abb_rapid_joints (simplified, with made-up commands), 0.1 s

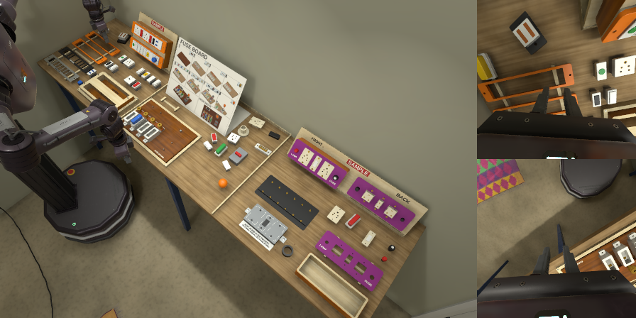R joints 115 67 -129 112 -72 3 -48, 418 -334 131, 0 0 -100, 0 100 0, 24. L joints 93 83 -108 91 -75 0 -70, 403 503 96, 0 0 -100, 22 -98 0, 28. Torso joints 807. Base. Camera 623 -1163 1270, 17 51 -85, 95 -31 0
T_ROB_R: MoveAbsJ [115.5,67.0,-129.3,111.8,-71.8,3.5,-48.0], v10, fine, tool0;
T_ROB_R: g_MoveTo 24.0;
T_ROB_L: MoveAbsJ [92.9,83.3,-107.7,91.2,-75.0,0.1,-69.7], v10, fine, tool0;
T_ROB_L: g_MoveTo 27.6;
Set_torso [807.2];
Set_base [0.0,0.0,0.0];

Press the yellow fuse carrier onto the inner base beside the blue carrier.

T_ROB_R: MoveAbsJ [115.4,66.9,-129.3,111.6,-71.8,3.5,-48.1], v10, fine, tool0;
T_ROB_L: MoveAbsJ [91.7,84.1,-106.8,80.8,-75.0,2.7,-76.1], v500, fine, tool0;
Set_base [0.1,-0.1,0.0];
